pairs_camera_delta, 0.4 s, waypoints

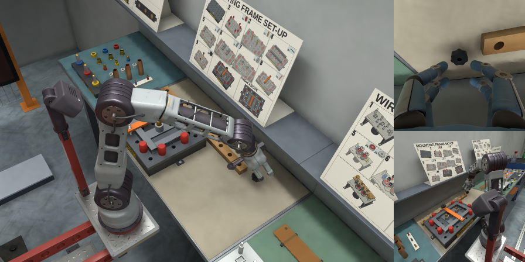R 225 135 1381, 37 49 78, -43 -65 62, 42, tips 18 -29 146, 18 29 147, -18 29 146, -18 -29 147. Base. Camera 1161, 0 -68 -73

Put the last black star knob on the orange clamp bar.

position x=+0 y=+20 z=+23 rotation rx=+0.0 ry=+0.0 rz=+0.1 grip=-1 thumb thumb_x=+0 thumb_y=+0 thumb_z=+0 index index_x=+0 index_y=+0 index_z=+0 middle middle_x=+0 middle_y=+0 middle_z=+0 ring ring_x=+0 ring_y=+0 ring_z=+0 | base forward=+0 left=+0 turn_left=+0.0
